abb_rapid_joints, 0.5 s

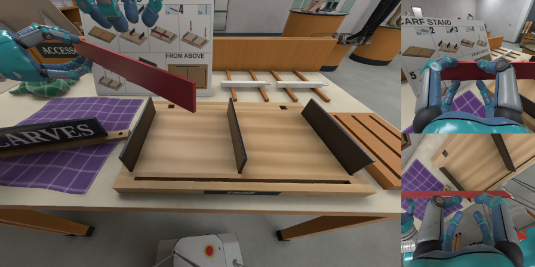R joints 100 17 -74 89 -81 90 93, 367 61 250, 1 -1 -100, -100 1 -1, 34, tips 0 -24 123, 24 0 123, 0 24 123, -24 0 124. L joints 36 71 -64 104 -119 -21 -36, 524 242 175, 69 -72 -5, -47 -50 73, 48, tips 0 30 123, 34 0 123, 0 -31 123, -32 0 123. Torso joints 476. Base. Head -5 47. Camera 156 -7 269, 68 -6 -73, -9 -100 0
T_ROB_R: MoveAbsJ [100.5,16.6,-73.5,89.1,-81.5,89.6,93.0], vmax, fine, tool0;
T_ROB_R: g_MoveTo 34.1;
T_ROB_R: Set_thumb [0.0,-23.6,123.2];
T_ROB_R: Set_index [23.6,0.0,123.3];
T_ROB_R: Set_middle [0.0,23.9,123.4];
T_ROB_R: Set_ring [-23.7,0.0,123.5];
T_ROB_L: MoveAbsJ [36.5,70.6,-63.9,104.0,-119.4,-21.4,-35.9], vmax, fine, tool0;
T_ROB_L: g_MoveTo 48.3;
T_ROB_L: Set_thumb [0.0,30.3,122.6];
T_ROB_L: Set_index [33.5,0.0,122.7];
T_ROB_L: Set_middle [0.0,-31.4,122.8];
T_ROB_L: Set_ring [-32.1,0.0,123.0];
Set_torso [476.1];
Set_base [0.0,0.0,0.0];
Set_head [-5.1,47.0];

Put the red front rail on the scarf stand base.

T_ROB_R: MoveAbsJ [99.6,15.1,-74.6,88.1,-82.8,88.4,93.0], vmax, fine, tool0;
T_ROB_R: g_MoveTo 34.3;
T_ROB_R: Set_thumb [0.0,-23.7,123.2];
T_ROB_R: Set_index [23.7,0.0,123.3];
T_ROB_R: Set_middle [0.0,24.0,123.4];
T_ROB_R: Set_ring [-23.8,0.0,123.5];
T_ROB_L: MoveAbsJ [36.7,67.9,-65.0,102.0,-121.5,-26.2,-36.1], vmax, fine, tool0;
T_ROB_L: g_MoveTo 33.5;
T_ROB_L: Set_thumb [0.0,5.4,110.7];
T_ROB_L: Set_index [-2.4,0.0,104.7];
T_ROB_L: Set_middle [0.0,4.6,103.8];
T_ROB_L: Set_ring [3.9,0.0,104.0];
Set_base [0.1,0.0,0.0];
